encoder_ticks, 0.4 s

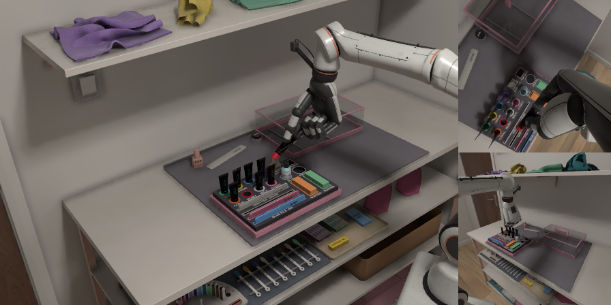R joints 14 -3 94 -24 99 73, 559 -50 202, 39 59 -71, -27 -66 -70, 0, tips 21 54 176, 23 77 178, 9 64 90, -15 61 79, -31 59 72. Torso joints 297. Base. Camera 47 1097 931, 45 -72 -52, -86 -51 -5
2207,2009,3113,1773,3176,2875,0,21,54,176,23,77,178,9,64,90,-15,61,79,-31,59,72,297,0,0,2048

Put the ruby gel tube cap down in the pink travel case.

2010,2056,3048,1595,3192,2745,0,23,69,172,25,63,173,9,63,90,-15,61,79,-31,59,72,296,0,0,2048
